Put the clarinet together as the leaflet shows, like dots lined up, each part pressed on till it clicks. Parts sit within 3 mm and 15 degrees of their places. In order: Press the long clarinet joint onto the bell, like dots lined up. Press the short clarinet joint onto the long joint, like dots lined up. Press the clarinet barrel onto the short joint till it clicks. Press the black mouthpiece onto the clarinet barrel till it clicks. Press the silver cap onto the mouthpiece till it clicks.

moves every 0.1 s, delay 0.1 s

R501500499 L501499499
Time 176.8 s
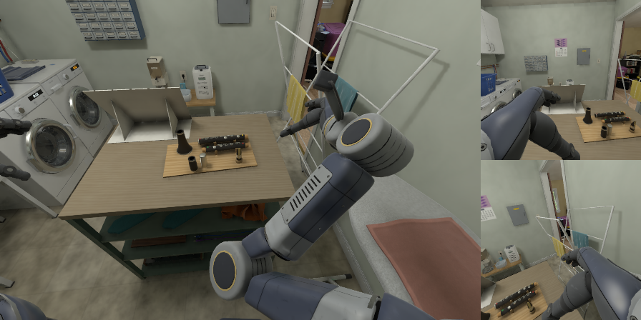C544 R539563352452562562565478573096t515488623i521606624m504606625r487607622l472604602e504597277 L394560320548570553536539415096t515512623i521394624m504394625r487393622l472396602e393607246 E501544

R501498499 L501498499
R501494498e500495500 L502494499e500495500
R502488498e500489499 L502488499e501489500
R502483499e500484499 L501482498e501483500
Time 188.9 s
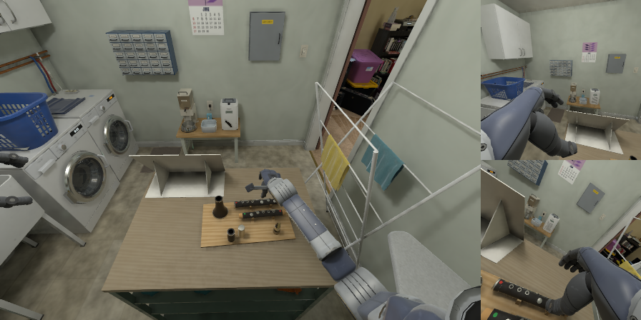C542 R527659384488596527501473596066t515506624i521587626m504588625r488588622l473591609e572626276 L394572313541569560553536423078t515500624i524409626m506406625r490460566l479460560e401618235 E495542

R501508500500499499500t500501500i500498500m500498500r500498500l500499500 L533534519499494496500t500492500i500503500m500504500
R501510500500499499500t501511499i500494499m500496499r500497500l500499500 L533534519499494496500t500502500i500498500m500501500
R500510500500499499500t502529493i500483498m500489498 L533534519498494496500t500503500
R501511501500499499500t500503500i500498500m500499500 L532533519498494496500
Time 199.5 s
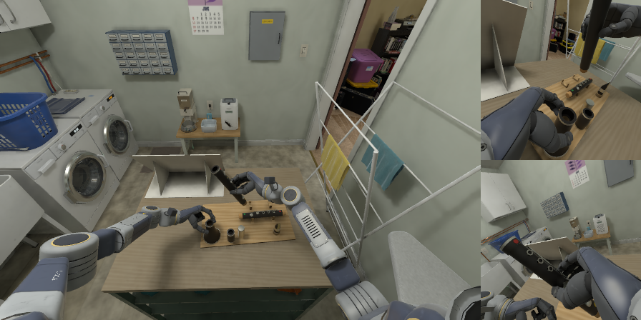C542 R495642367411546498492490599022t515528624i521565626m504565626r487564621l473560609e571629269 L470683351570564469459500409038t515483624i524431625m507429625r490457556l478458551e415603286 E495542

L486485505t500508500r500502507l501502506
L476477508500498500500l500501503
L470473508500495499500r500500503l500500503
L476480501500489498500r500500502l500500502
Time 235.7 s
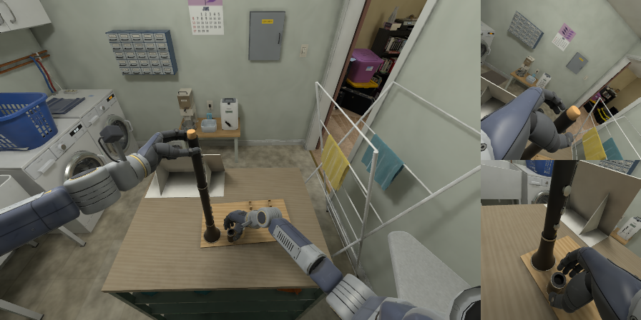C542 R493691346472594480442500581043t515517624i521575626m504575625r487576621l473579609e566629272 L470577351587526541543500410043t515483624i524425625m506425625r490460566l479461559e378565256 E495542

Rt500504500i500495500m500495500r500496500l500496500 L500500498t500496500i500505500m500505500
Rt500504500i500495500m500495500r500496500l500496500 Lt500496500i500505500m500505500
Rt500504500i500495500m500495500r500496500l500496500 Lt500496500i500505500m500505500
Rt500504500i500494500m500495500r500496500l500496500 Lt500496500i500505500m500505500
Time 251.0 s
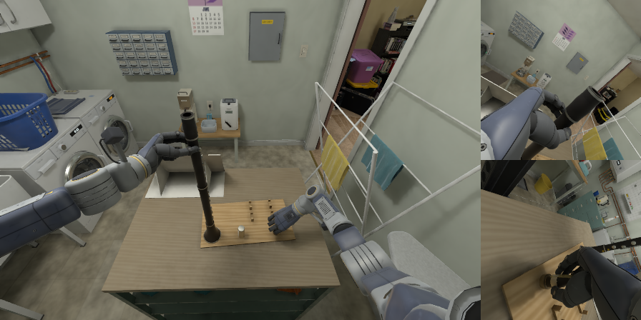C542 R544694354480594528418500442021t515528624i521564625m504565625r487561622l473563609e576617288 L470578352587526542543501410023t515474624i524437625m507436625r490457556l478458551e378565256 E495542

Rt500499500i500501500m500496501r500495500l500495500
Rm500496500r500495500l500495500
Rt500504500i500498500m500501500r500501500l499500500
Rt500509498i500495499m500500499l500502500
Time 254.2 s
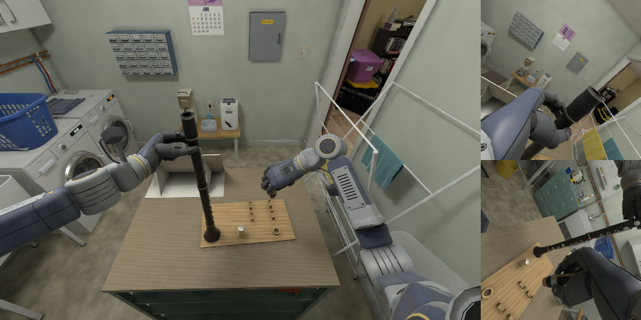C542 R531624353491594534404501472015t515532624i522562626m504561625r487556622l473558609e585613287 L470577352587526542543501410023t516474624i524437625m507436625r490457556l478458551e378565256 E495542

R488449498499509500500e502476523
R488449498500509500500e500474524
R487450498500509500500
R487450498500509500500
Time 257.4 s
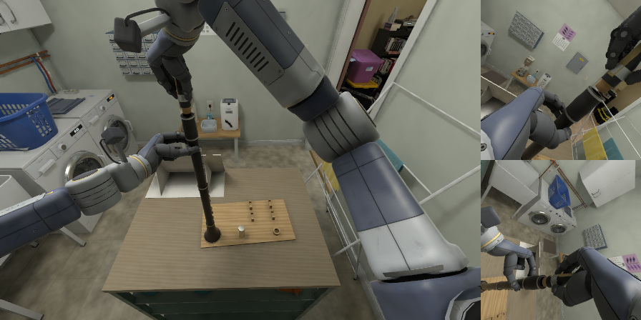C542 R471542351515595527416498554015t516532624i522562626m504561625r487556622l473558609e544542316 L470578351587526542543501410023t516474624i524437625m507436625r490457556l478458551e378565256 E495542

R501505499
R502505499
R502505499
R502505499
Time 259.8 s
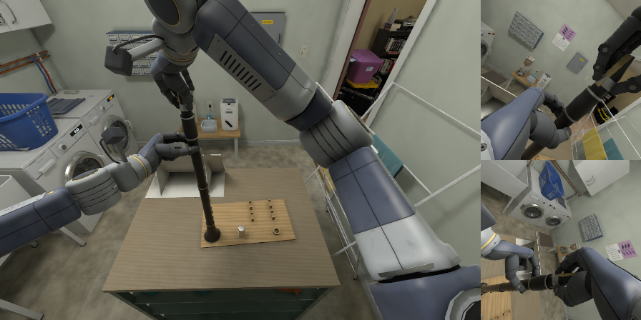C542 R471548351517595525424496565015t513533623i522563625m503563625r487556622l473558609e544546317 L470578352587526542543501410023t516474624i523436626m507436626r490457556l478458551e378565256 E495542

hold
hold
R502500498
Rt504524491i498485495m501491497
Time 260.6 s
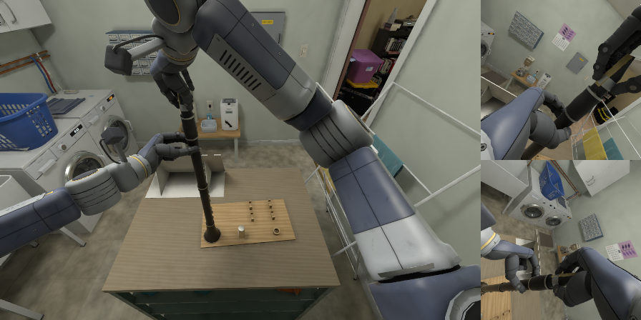C542 R471548351517595525424497565017t513532624i522564626m503564626r487556622l473558609e544546317 L470578352587526542543501410023t516474624i523436626m507436626r490457556l478458551e378565256 E495542

Rt500497500i499504500m500504500r500505500l500505500
Rt501490500i499509499m500509499r500511500l499513500
R501493499t502483500i499516499m500516499r500522500l499516501 Lt500480494i499510497m499510496
R501482499500501500500t502484501i500514500m501514500l499518500 Lt500478493i499511497m499511496
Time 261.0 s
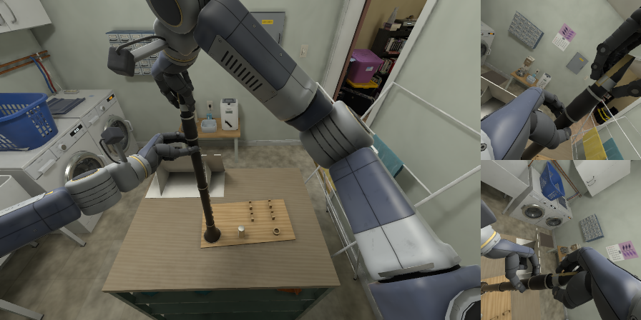C542 R471548351517595525424497564027t513527624i522569626m503569625r487562622l473565609e544546317 L470578352587526542543501410023t515474624i523437625m507436625r490457556l478458551e378565256 E495542

R501468498r500514500l501513499 Lt501477493
R502458498500501500500
R513461498499504502500 Lt500479494
R528472498499508506500l500501500 Lt500480494i498510497m500510496
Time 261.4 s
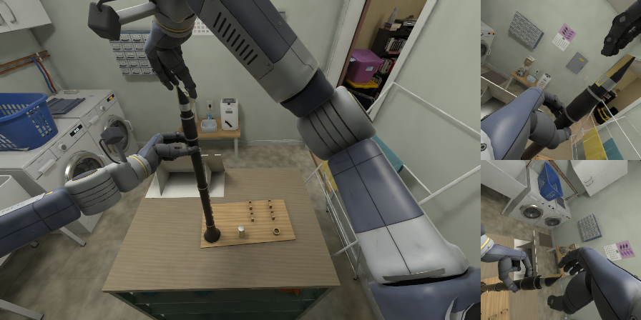C542 R471536351518595525424497566056t515511625i522583626m504583625r487583622l473584609e540538314 L470578352587526542543501410022t515474624i524437626m506436625r490457556l478458551e378565256 E495542

R540489500498512509500 Lt500481494m500509496
R546505500497514510500 Lt500482495i499509497
R542522500497515510500 Lm499509497
R533534499497515510500e538534508
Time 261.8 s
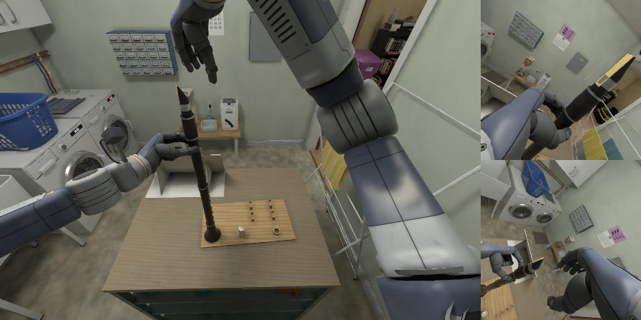C542 R485530351510598519437491577057t515511625i522583626m504583625r487583622l473585609e550538316 L470578352587526542543501410023t515474624i523437626m507436625r490457556l478458551e378565256 E495542

R523543498497514510500e543531503
R517549498497513509500e538534500
R514551499497513509500
R512551499498512509500
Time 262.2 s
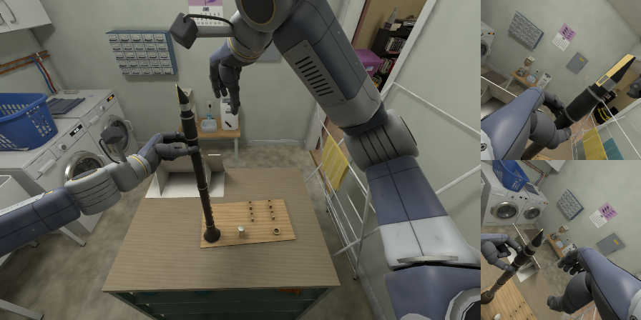C542 R496548351499599515456486589057t515511625i522583626m504583625r487583622l473585609e567552317 L470577352587526542543501410023t515474624i524437626m506436625r490457556l478458551e378565256 E495542

R510552499498511508500
R508552499498511507500
R507552499498511507500e514542488
R506552499498511508500e514541485
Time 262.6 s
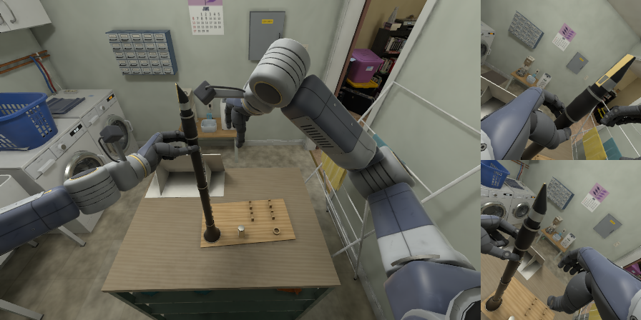C542 R500570351489598513475484595057t515511625i522583626m504583625r487583622l473585609e574572315 L470577352587526542543500410023t515474624i524437625m506436625r490457556l478458551e378564256 E495542

R505552498498510508500e512541482
R505552498498510507500
R504552499498510507500
R504552499498510507500
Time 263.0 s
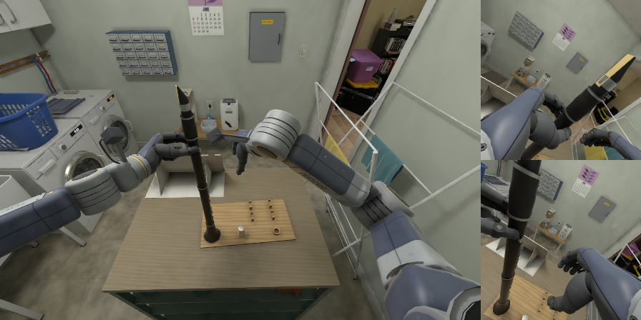C542 R501594351479597513492485599057t515511625i522583626m504583625r487583622l473585609e580591307 L470578352587526542543501410023t515474624i524437625m506436625r490457556l478458551e378565256 E495542

R504552499498510507500
R504552499498510507500
R504552499498510507500
R504552499498511507500
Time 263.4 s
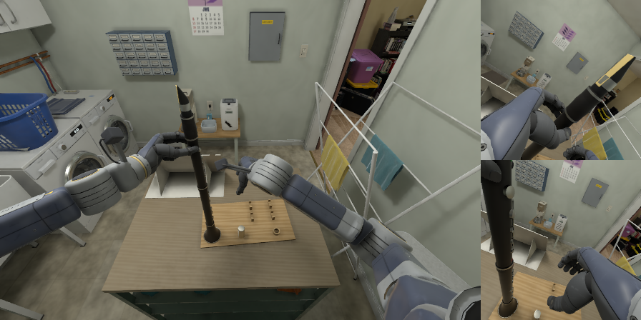C542 R503617351471595513508489599057t515511625i522583626m504583625r487584622l473585609e581609294 L470578352587526542543501410023t515474624i524437625m506436625r490457556l478458551e378565256 E495542

R504553499498511507500e498529463
R504553498499510507500e497525463
R504552498499510507500e494523463
R504552499498510507500e491520465
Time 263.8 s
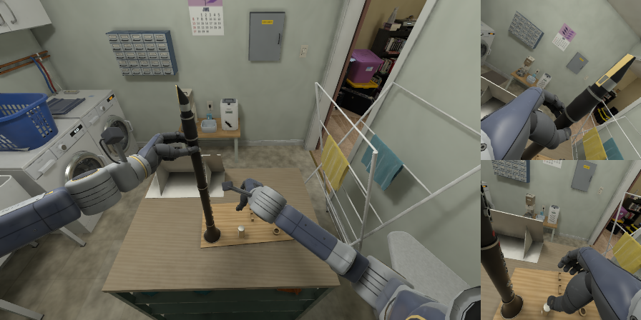C542 R504640351463591516525493597057t515511625i522583626m504583625r487584622l473585609e580622278 L470578352587526542543501410023t515474624i524437625m506436625r490457556l478458551e378565256 E495542

R504552499498509507500e489516469
R504552499499508506500e489513473
R503550499499506504500e489510479 Lt498482495
R502547498499504502500i499500500e490506486
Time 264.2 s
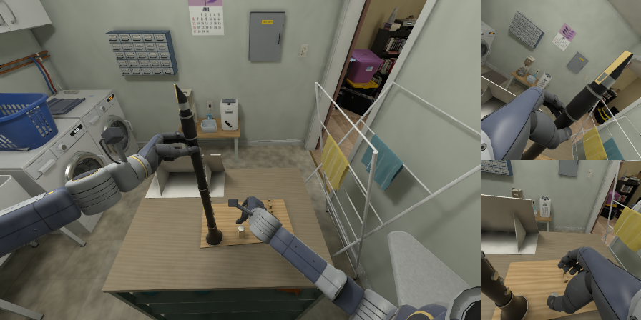C542 R505663351456588519538499592057t515511625i522583626m504583625r487584622l473585609e576630264 L470578352587526542543500410022t516474624i524437625m506437625r490457556l478458551e378565256 E495542

R502537498500502501500e493503492
R501526499e496502497
R502514499e498501500
hold
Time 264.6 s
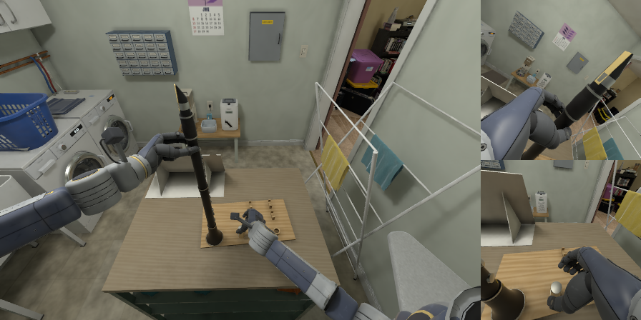C542 R505680351455587520541500591057t515511625i521583626m504583625r487584622l473585609e573632259 L470578352587526542543500410022t516474624i523437625m506437625r490457556l478458551e378565256 E495542

R501500499500501500500
hold
hold
hold
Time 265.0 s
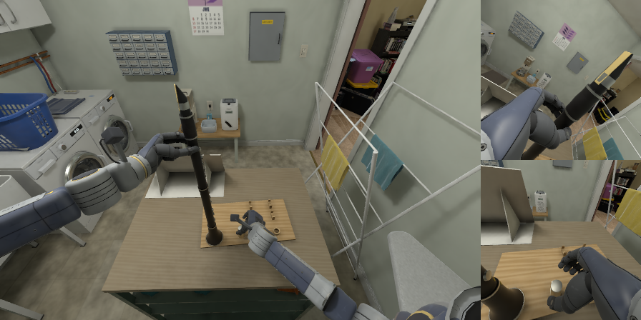C542 R505681351455587521542500591057t515511625i521583626m504583625r487584622l473585609e572632259 L470578352587526542543500410022t516474624i523437625m506437625r490457556l478458551e378565256 E495542

hold
R501506500t500504500i500495500m500495500r500495500l500494500
R501514500
R501519500500500501500t500504500i500495500m500495500r500495500l500495500 Lt497483495
R500521499t500504500i500495500m500495500r500495500l500495500
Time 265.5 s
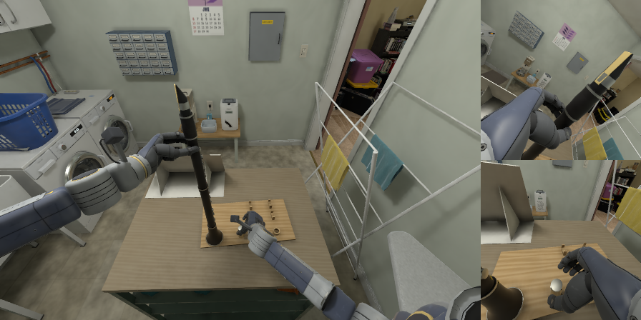C542 R505684351455587521542500591051t515513625i521579626m504579625r487580622l473581609e572632259 L470578352587526542543500410022t516474624i523437625m506437625r490457556l478458551e378565256 E495542

R500519499t500504500i500495500m500495500r500494500l500495500
R500514499t500504500i500494500m500495500r500494500l500495500
R501507499t500505500i500494500m500495500r500494500l500495500 Lt498481494
Rt500505500i500494500m500495500r500494500l500495500
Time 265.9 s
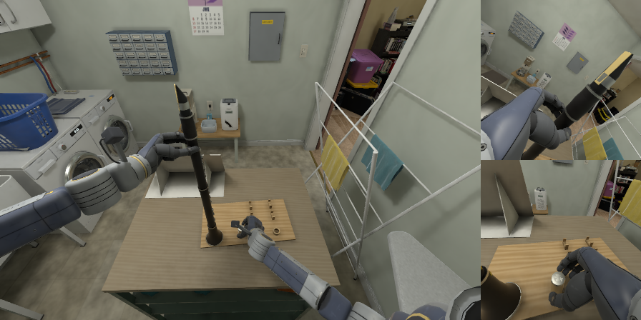C542 R505692351454587520542501591040t515518625i521573626m504573625r487573622l473575609e570632260 L470578352587526542543500410023t515474624i523437625m506437625r490457556l478458551e378565256 E495542

Rt500505500i500494500m500495500r500494500l500495500
Rt500506500i500494500m500495500r500494500l500495500 Lt498479494i499510497m500510496
Rt500506500i500494500m500495500r500494500l500495500 Lt498478494
Rt500503500i500499500m500495500r500494500l500495500
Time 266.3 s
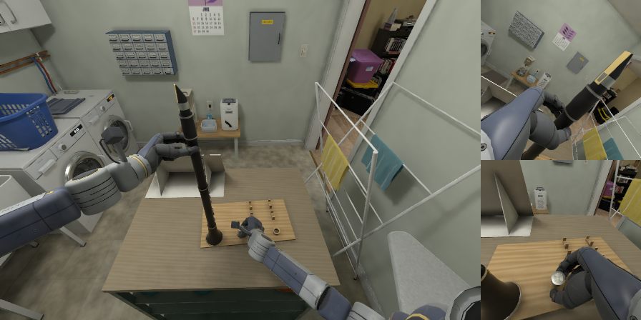C542 R505693351454587520542501591027t515524625i521566626m504567625r487566622l473569609e570632260 L470578352587526542543500410022t515474624i524437625m506437625r490457556l478458551e378565256 E495542

Rt500501499m500495500r500494500l500495500 Lt498479494
Rt500505499i500496499m500499500l499494500 Lt497480494
Rt501512497i500492498m500499499 Lt497481494i498509497m499509496
Rt501519495i500489497m500497498 Lt497482495
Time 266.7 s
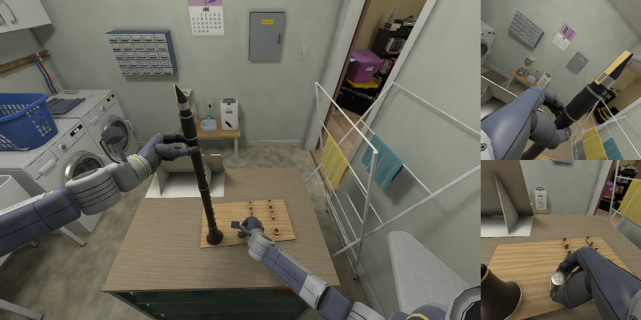C542 R505693351454587520542501591025t515524625i521565626m504563626r487558622l473562609e570632260 L470578352587526541543500410022t515474624i524437625m507437625r490457556l478458551e378565256 E495542

Rt502522494i500488497m500495498 Lt497483495m500508496
Rt502522494i499486496m500494498 Lt498482495m500509496
Rt503529490i499481494m500491497 Lt498481494
R501500499501499500500t503529489i499481493m501491496 Lt498479494i499510497
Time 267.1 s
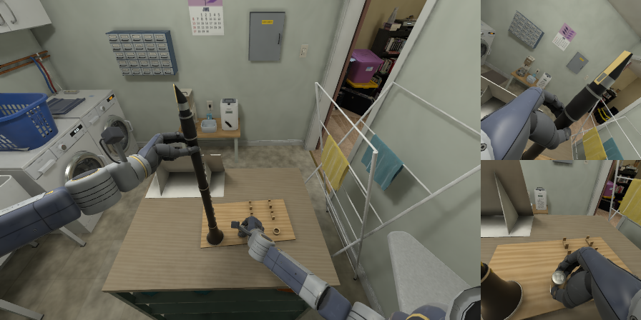C542 R505693351454587521542501591022t515527624i521565626m504564626r487558622l472559609e570632260 L470578352587526541543500410022t515474624i523437625m507437625r490457556l478458551e378565256 E495542

Rt503530489i499479493m501490496r500499500l500499500 Lm499510496
R501499499
R501491499e504498503
R501481499500501500500t504530489
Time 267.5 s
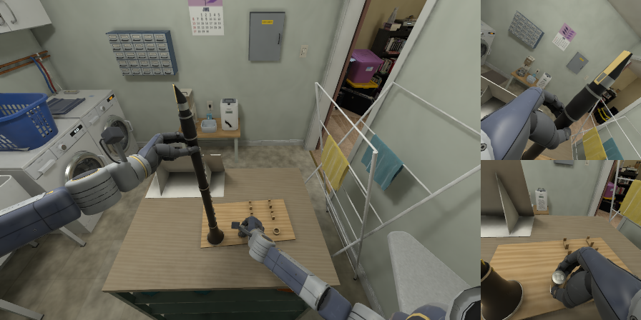C542 R505693351454586521541500591021t515528624i522564626m504564625r487557622l472559609e570632259 L470578352587526542543500410022t515474624i523437625m506437625r490457556l478458551e378565256 E495542

R501473499 L501500499
R500469498
R500466499e506498504
R500465499e508497507
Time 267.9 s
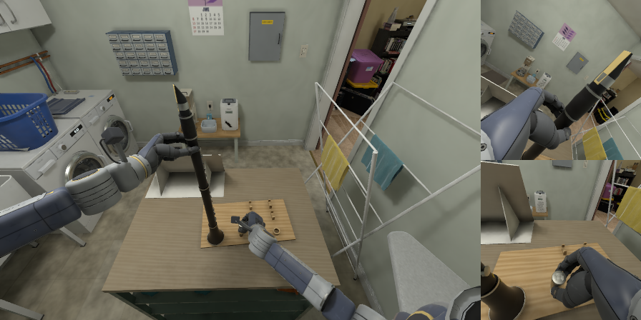C542 R505682351454586521542500591021t515528624i522564626m504564625r487557622l472558609e572632258 L470578352587526541543500410022t515474624i523437625m506437625r490457556l478458551e378565256 E495542

R500462499500499500500e508496510
R499458500500498500500
R498453500500497500500
R497449499500496500500e509490523
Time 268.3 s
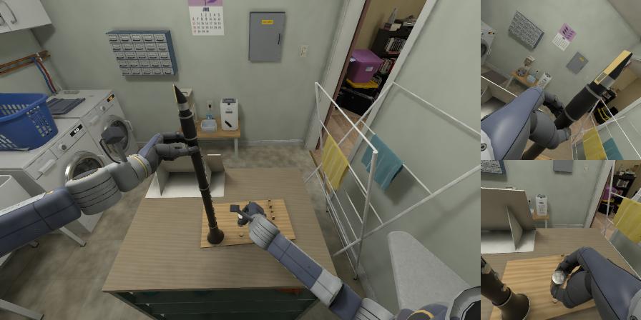C542 R505666351454587521541500591021t515528624i522564626m504564625r487557622l472558609e575630262 L470578352587526541543500410022t515474624i523437625m506437625r490457556l478458551e378565256 E495542

R497448499500496500500e510487528
R496448499500496500500e508485531
R496447500500496500500e505483532
R497447500500496500500e504481533
